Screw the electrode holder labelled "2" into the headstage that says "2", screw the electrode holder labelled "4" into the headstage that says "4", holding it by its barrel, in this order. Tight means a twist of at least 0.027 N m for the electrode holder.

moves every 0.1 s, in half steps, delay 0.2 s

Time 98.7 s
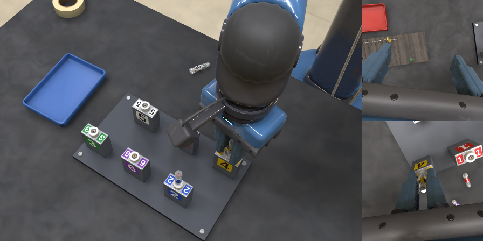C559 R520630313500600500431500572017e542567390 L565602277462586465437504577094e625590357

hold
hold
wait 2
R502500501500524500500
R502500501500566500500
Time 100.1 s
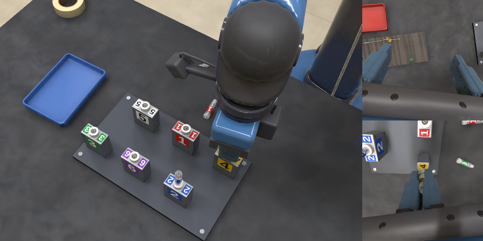C559 R520630313500600500553500585010e542568390 L565602277462586465437504577094e625590357

R501500498500604500500
R501500498500602500500
R501500498498602499500
R501500498498604499500
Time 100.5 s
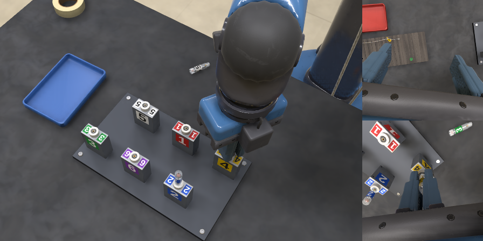C559 R520630314500600500598500522010e542567390 L565602277462586465437504577094e625590357

R501500498500604500500
R500500500500604500500
R500500500500604500500
R500500500500602500500
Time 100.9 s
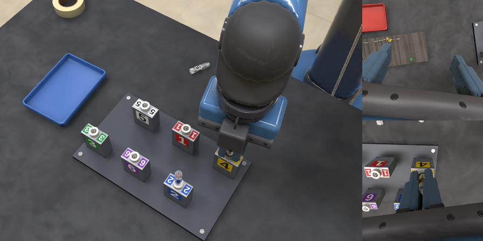C559 R520630314500600500584501446009e542568390 L565602277462586465437504577094e625590357

R500500500498602499500
R500500500498604499500
R500500500500604500500
R500500500500602500500
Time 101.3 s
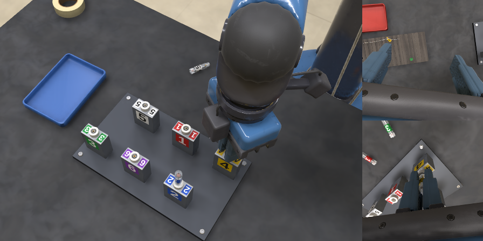C559 R520630313500600500521500402010e542568390 L565602277462586465437504577094e625590357

R500500500500602500500
R500500500500604500500
R500500500500604500500
R500500500500602500500
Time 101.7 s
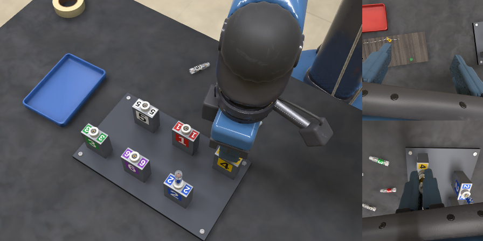C559 R520630313500600500445500416010e542567390 L565602277462586465437504577094e625590357

R500500500500604500500
R500500500500604500500
R500500500500580500500
R500500500500536500500
